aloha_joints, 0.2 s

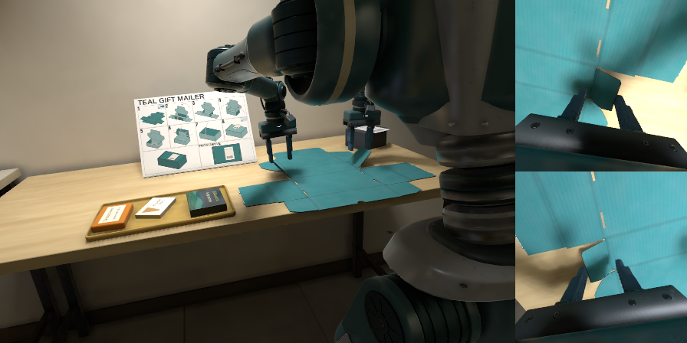R joints 81 20 -99 57 92 -73 38, 585 -142 68, 0 6 -100, 2 100 6, 51. L joints 83 18 -102 56 94 -72 38, 586 134 68, 1 -4 -100, 0 100 -4, 51. Torso joints 404. Base. Camera -395 394 380, 93 -17 -33, -21 -97 -8
[1.441, 0.316, -1.782, 0.977, 1.642, -1.263, 0.661, 0.47, 1.416, 0.349, -1.726, 0.993, 1.612, -1.279, 0.660, 0.47, 0.404, 0.000, 0.000, 0.000]

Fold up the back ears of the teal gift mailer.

[1.445, 0.268, -1.765, 0.954, 1.665, -1.270, 0.671, 0.44, 1.423, 0.301, -1.710, 0.973, 1.634, -1.292, 0.678, 0.45, 0.403, 0.000, 0.000, 0.000]
